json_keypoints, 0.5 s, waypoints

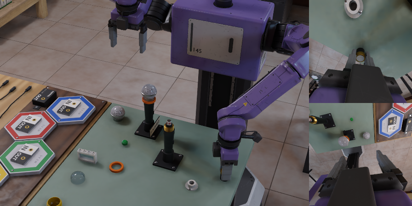R 358 -229 318, 0 0 -100, 0 -100 0, 94. L 508 171 26, 0 0 -100, -92 -39 0, 28. Camera 1642 399 1118, -75 -31 -59, -39 92 0
{"right": {"points": [357.3, -229.2, 437.6, 357.5, -172.1, 317.7, 357.7, -286.1, 317.6]}, "left": {"points": [508.0, 171.1, 145.8, 486.2, 162.1, 25.7, 530.0, 180.7, 25.8]}}

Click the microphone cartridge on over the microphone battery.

{"right": {"points": [357.2, -229.1, 437.8, 357.3, -172.0, 317.8, 357.5, -286.0, 317.7]}, "left": {"points": [507.9, 158.1, 217.8, 499.0, 154.4, 97.8, 517.4, 162.3, 97.8]}}
